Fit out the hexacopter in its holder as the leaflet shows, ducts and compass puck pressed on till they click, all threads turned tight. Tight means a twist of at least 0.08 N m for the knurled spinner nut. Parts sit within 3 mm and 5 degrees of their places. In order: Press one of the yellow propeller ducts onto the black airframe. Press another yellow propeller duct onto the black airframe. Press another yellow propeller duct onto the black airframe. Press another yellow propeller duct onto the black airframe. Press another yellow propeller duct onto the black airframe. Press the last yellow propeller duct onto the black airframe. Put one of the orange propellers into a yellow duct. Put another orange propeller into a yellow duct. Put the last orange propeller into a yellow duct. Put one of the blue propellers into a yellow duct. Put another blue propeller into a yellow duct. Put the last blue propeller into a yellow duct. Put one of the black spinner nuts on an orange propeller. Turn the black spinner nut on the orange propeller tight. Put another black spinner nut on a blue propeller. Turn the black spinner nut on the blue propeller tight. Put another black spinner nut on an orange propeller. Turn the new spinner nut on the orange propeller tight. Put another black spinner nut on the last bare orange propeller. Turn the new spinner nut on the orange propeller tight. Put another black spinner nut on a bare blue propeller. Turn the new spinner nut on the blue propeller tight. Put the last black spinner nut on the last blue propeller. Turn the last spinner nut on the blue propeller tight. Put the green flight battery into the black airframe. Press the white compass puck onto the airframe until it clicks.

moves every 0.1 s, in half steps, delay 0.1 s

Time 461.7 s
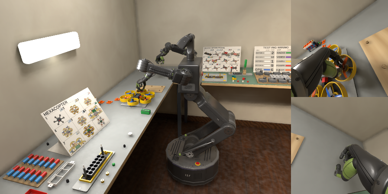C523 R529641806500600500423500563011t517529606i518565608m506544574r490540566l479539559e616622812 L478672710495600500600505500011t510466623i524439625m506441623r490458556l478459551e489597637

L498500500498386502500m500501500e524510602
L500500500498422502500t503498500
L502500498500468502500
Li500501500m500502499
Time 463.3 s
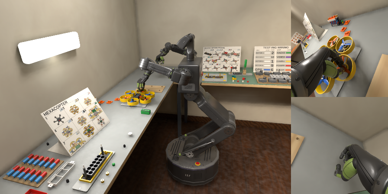C523 R529641806500600500423500563011t517529606i518565608m506544574r490540566l479539559e616622812 L478672710496600496579506561013t515469624i524445626m506438625r490460566l479461560e492599657

L503496496500580498500t500495499i499502499m500502499
L505498495502604498500t501488497i499503498m500505498r500500497l500500498
L505498495502612498500t500495500i500501500m500505500r499500500l500501500
L505498495502616500500t500502501r500500501e490494388
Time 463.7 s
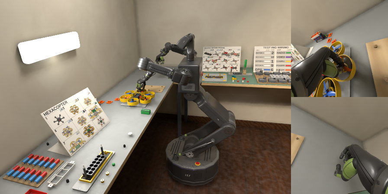C523 R529641806500600500423500563011t517529606i518565608m506544574r490540566l479539559e616622812 L478672710495600499600505504005t516464624i523448625m506440624r490460565l479461559e490596645

L503498494502616500500t499499499i500501499m500500499r500500501l500500501
L505498495502604498500t500492497i499503498m500501498r500499498l500499498
L503498494502592498500t501487495i498505497m500504497r500500497l501500497
L501496494502580498500t500489497r500500497l501499497e513488452
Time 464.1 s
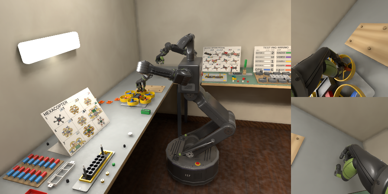C523 R529641806500600500423500563011t517529606i518565608m506544574r490540566l479539559e616622812 L479672710497600503571505430003t516463623i523450624m506440624r490459564l478461558e489597621

L499496496502546500500m500507498r500500497l501499497
L498496500502514500500t498494498m500506498r500500497
L500496498t498495498i499503499m500505498r500500497l500500498
Lt497496498i500502499m500503498r500500497l500500498
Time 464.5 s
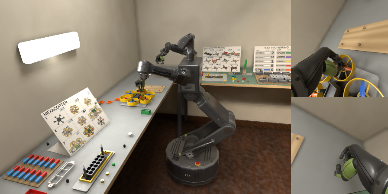C523 R529641806500600500423500563011t517529606i518565608m506544574r490540566l479539559e616622812 L479672710498600505548505412002t517462623i523449624m506441625r490460560l479460555e491595615

Lt497494498i500503499m500504498l500500498
Lt497495498i500502499m500503498r500499497l500499498
Lm500504499l500499498
L501494496
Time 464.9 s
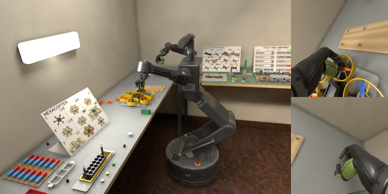C523 R529641806500600500423500563011t517529606i518565608m506544574r490540566l479539559e616622812 L479672710498600505548505412002t516462623i523450624m505440624r490459557l478459552e491595615

Lr499499499l500499499
hold
hold
L499496496500498500500t499497499m500504498r500499500
L497498495500488500500t500499500i500501500m500501500r501500500
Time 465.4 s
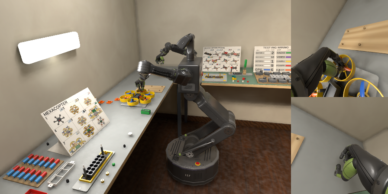C523 R529641806500600500423500563011t517529606i518565608m506544574r490540566l479539559e616622812 L479672709498600505548505412002t516462623i523450624m505440625r490458556l478458551e491595614

L499498496500456502500t500501500i500499500m500499500e491518515
L498496498498422502500t500503500i500497500m500496500r500501500
L498496500500402500500i500497500
L498496502500390502500t500501500
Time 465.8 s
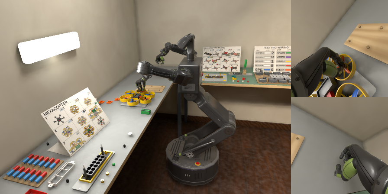C523 R529641806500600500423500563011t517529606i518565608m506544574r490540566l479539559e616622812 L479672709496600503585505448008t516465623i524448624m506437625r490459556l478458551e489597624

L496498501498386502500i500498500m500501500
L498500500498384502500m500502500
L498500500498384502500e517508615
L500500498498386502500e523508604
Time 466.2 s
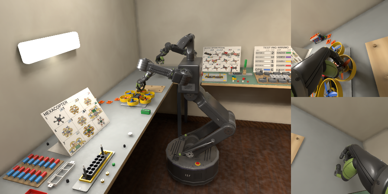C523 R529641806500600500423500563011t517529606i518565608m506544574r490540566l479539559e616622812 L478672710495600499597505522009t516465623i524445624m505438625r490459556l478458551e490597642

L500498498498420502500
L500498498500468502500
L501498496500494500500
Li500501500
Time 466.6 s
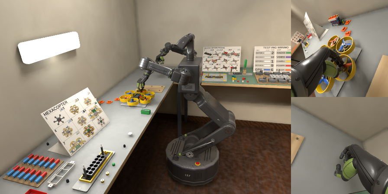C523 R529641806500600500423500563011t517529606i518565608m506544574r490540566l479539559e616622812 L478672710496600496577506564008t516465623i524445624m505438625r490459556l478458551e493599657

Lt499501501i500499501m501502500r500501504l501502504
L500500498500502500500t498503501i500502501m501505500r500501510l501503509
L501500496i500503501
L501500496500504500500i500505500m500500499
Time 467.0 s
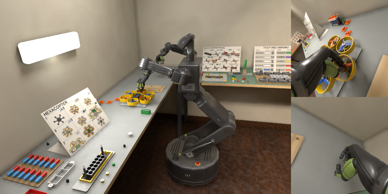C523 R529641806500600500423500563011t517529606i518565608m506544574r490540566l479539559e616622812 L478672710496600496577506563009t515467624i524445626m506441626r490460563l479461557e493599657

L502500498500508500500t500495499i499501499m500502499r500500501l500500501
L502500498502536500500t501489497i498503498m500504498r500500498l500500498
L503498496502576498500t501486496i498504497m499506498r500500497
L503498496502602498500t501492498i499503499m500504499r500500497l501500497
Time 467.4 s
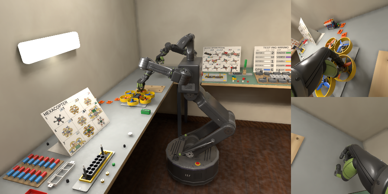C523 R529641806500600500423500563011t517529606i518565608m506544574r490540566l479539559e616622812 L478672710495600497589506546004t515464624i523448625m506442624r490460565l479461559e492598654

L503498496502612500500t499493498r500500497
L503498494502616500500t497492497i499504498m500503499r500500497l501499497
L505498495502616498500t495490496i499506497m500504498r500500497e497502384
L505498493500604498500t495489496r500500497l500500498
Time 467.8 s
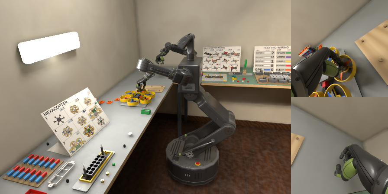C523 R529641806500600500423500563011t517529606i518565608m506544574r490540566l479539559e616622812 L479672710495600502593505463003t519463623i523448625m506443624r490460561l479460555e489595633

L503498493502590500500t494491497m500505498r500499497l500500498
L501498492502578498500m500505498l500500498e512492449
L501498494502552498500t492494498i499504499r500499498l500499498e511484476
L499498496502520500500
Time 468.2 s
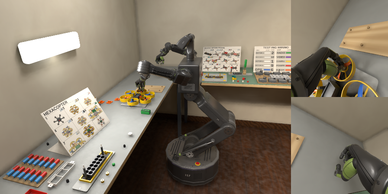C523 R529641806500600500423500563011t517529606i518565608m506544574r490540566l479539559e616622812 L479672710497600504551505414000t520459623i523450623m506441625r490459558l479460553e491595616

Lt491496498i499500500r499499499l500499499
Lt491494497m500510496l500499499
Lt493495498i500500501m500509497
L493498493500496498500t497498499i500501500m500504499
L492498490498490498500t500501500i501500500m500499500r501501500l500501501
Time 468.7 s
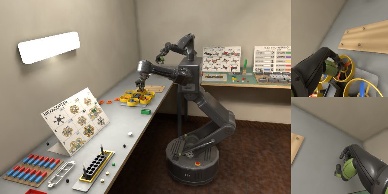C523 R529641806500600500423500563011t517529606i518565608m506544574r490540566l479539559e616622812 L479672710497600506547506412000t519460623i522451624m507441625r490458557l478459551e491595614

L494500491498462500500t500502500i500498499m499497500e490520508
L493500495498426500500t499503500i500497499m499496499e486522534
L494498497498400500500
L494498499498386502500
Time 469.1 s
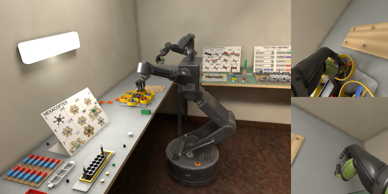C523 R529641806500600500423500563011t517529606i518565608m506544574r490540566l479539559e616622812 L479672709497600504569505428005t519462623i523448624m506437625r491459557l478460552e490597617

L492498500497382504500i500498500
L490498498500380502500e510498622
L493500495498380502500i500497501m500502500e517506617
L499500496498382502500e522512610
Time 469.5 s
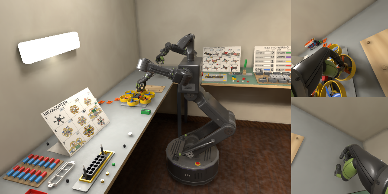C523 R529641806500600500423500563011t517529606i518565608m506544574r490540566l479539559e616622812 L478672710495600500600505505009t518464623i523446623m506436625r491459557l478460552e490596641

L502500498498408502500t501497499i499501500
L502500498498454502500i499502500
hold
Li499503499
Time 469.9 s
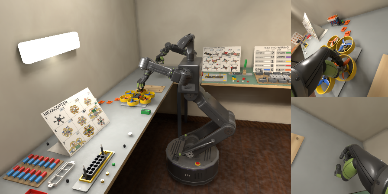C523 R529641806500600500423500563011t517529606i518565608m506544574r490540566l479539559e615622812 L478672710496600496577505563009t518465623i523444624m506438625r491459557l478460552e493599656

Lt501497499i500504499
hold
L502500498t497504501i501498501m501504501r499501509l501501508
L502502498500502500500i500497501
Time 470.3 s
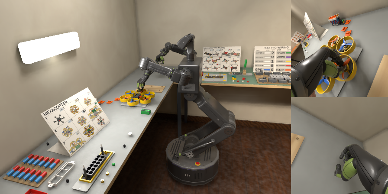C523 R529641806500600500423500563011t517529606i518565608m506544574r490540566l479539559e616622812 L478672710496600496577506563009t519465623i524445625m506438625r491459557l478460552e493599657

Lt497504501m500504500
L501502496500504500500m500506500
L500502498500530500500t498499500i500502499m500502499
L502502498500570498500t499493499i499505499m500504498r500499498l500500498
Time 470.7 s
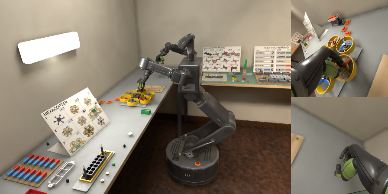C523 R529641806500600500423500563011t517529606i518565608m506544574r490540566l479539559e616622812 L478672710496600496578506562010t516467624i524442626m507442626r490460566l479461560e493599656

L503502496502600498500t500488497i499507498m499505497r500500497
L503502494502612500500m499507497l501500497e487482404
L503502494502616500500t498490497i499505499m499508497r500500497
L503502496500618498500t495491497i499506498r500500497l501499497
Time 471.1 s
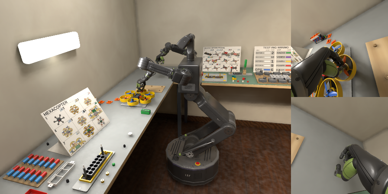C523 R529641806500600500423500563011t517529606i518565608m506544574r490540566l479539559e616622812 L478672710495600500600505501003t520463623i523445625m506444625r490460563l479461558e490595641

L503502496500610498500m500505497e499512394
L503500496502596500500t496491497m501504498r500499497l500500498
L505500495502586500500m501503499l500500498e511494443
L503498494502560500500
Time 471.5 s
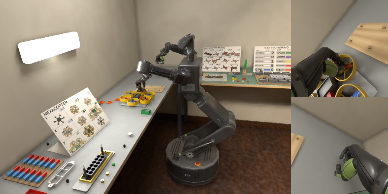C523 R529641806500600500423500563011t517529606i518565608m506544574r490540566l479539559e616622812 L478672709497600503570504428001t522461623i524445625m505445624r490460560l479460555e490596619

L503498496504526501500t493493497r500499498l500499498e506490489
hold
hold
L501498496500498498500t492494498r500499499l500499499
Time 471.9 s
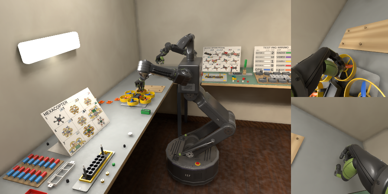C523 R529641806500600500423500563011t517529606i518565608m506544574r490540566l479539559e616622812 L478672709497600505548506413000t523460622i524444625m506446624r490459557l478459552e492594615

L499498496500490498500t497497499i499503499m500502499
L501498496498458500500t500501500i500499500m500499500r500500501l500500501e488524510
L501496496498424502500t500502500i500498500m500497500r500501501l500501501
L500496498500402502500t499504500i500497500m500497500
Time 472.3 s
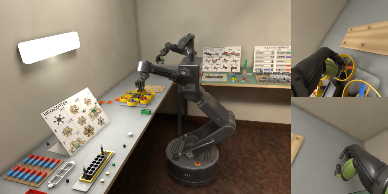C523 R529641806500600500423500563011t517529606i518565608m506544574r490540566l479539559e616622812 L478672709497600504561505421002t524461622i524443626m506445625r490458557l478458552e490596616

L502496502500390502500t499503500
L501498504500384502500e505490625
L502500502500382502500t499500500i500499500m500498500
L500500500498384502500t498499501i500497500m500497500r500500502l501500501
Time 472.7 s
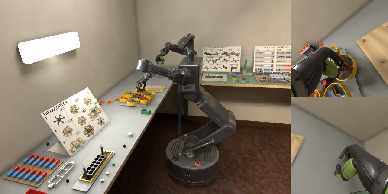C523 R529641806500600500423500563011t517529606i518565608m506544574r490540566l479539559e616622812 L478672709495600501599505489009t523465623i524440626m506442625r490459558l478459553e489596636

L500498500498386500500t496501501r500502503e522514602
L500498500498420500500t495502501m500498500r500502503l500500502
L502496500500468502500t496502501r500500502
Lt497502501r500500502l500500502
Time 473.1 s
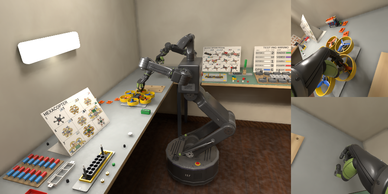C523 R529641806500600500423500563011t517529606i518565608m506544574r490540566l479539559e616622812 L478672710496600496579505561012t519465624i524438626m506439625r490461560l478459554e493598656

L501498496500500500500m500499501r500500502
Lt498501500r500500502l500500502
Lt498498500i500503500m500501501r500499504l501502504
L500498498500502500500t499495500i500506500m500505500
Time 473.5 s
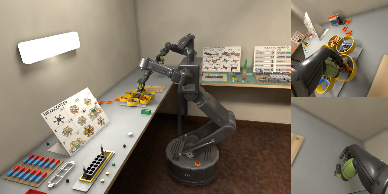C523 R529641806500600500423500563011t517529606i518565608m506544574r490540566l479539559e616622812 L478672710496600496577506564015t516468624i524437626m506437625r490460563l478459556e493599657

L500498498i500506500m500506500
L500498498500504500500t500499500i499507500m500506500l500500501
L500498498500506500500i499507500m500501500
L500498498502536500500t500496499i499502499m500502499
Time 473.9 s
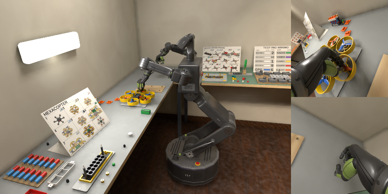C523 R529641806500600500423500563011t517529606i518565608m506544574r490540566l479539559e616622812 L478672710496600496578506562007t515465625i524444626m506442626r490460566l479461560e493599657

L502498498502578498500t501490497i499503498m500504498r500500499l500500499
L503498496500602498500t501486496i499503498m500507497r500500497l501500497
L503498494502612500500t500486495i499503498m500507496
L501498494502616500500t499486495i499504498m500507496r500500497l501499497e489492384
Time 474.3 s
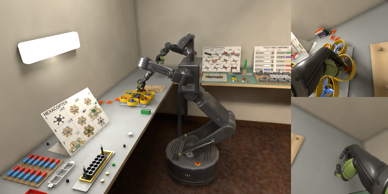C523 R529641806500600500423500563011t517529606i518565608m506544574r490540566l479539559e616622812 L478672710495600498598505517004t517464625i523446625m506443626r490460565l479461559e491595645

L503498496502614498500t497486495i499507497r500500497l501500497
L503496496502604498500l500500498
L503496496502592500500t496487495r499500497l500500498
L501496494502582500500i498506498m500507497l500500498e513488452
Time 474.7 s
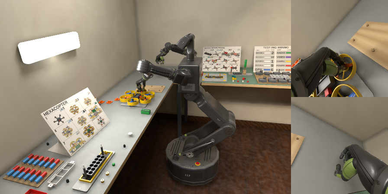C523 R529641806500600500423500563011t517529606i518565608m506544574r490540566l479539559e616622812 L479672709497600503572505431001t521461624i524446625m506444625r491460561l479461555e490597618

L501496496502552498500t494489496m500506498r500499497l500499498
hold
hold
Lt493490496r500499498l500499499
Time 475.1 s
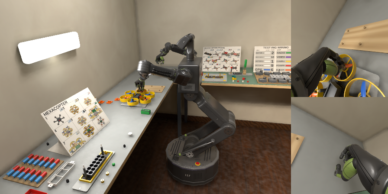C523 R529641806500600500423500563011t517529606i518565608m506544574r490540566l479539559e616622812 L478672709498600505548505412000t523459623i524445625m506445625r490459558l479460553e491594615

L501496496
L499496496500498500500t493494498i499504498m500502498r499500501l500500501
L497496495500492500500t492503500i499498499m501497500r500500504l501502503
L497498495498460500500t491509501i500494500m501493501r500501508l500501504e490518508
L499496496498426502500t491509501i500494500m501493501r500501506l500501503
